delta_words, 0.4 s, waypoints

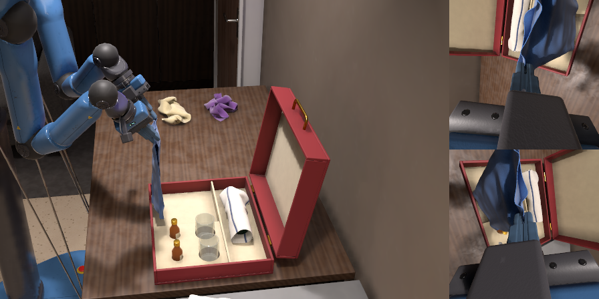R -191 835 1397, 50 78 37, 81 -57 12, 3. L -209 833 1514, 59 78 -20, -81 57 -11, 2. Base. Camera 1172, 1 53 85, 100 -1 0

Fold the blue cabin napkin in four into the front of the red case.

R right 2 down 13 away 1 tipaway 0 open 3 L down 3 away 7 tipaway 0 close 2 B500500500
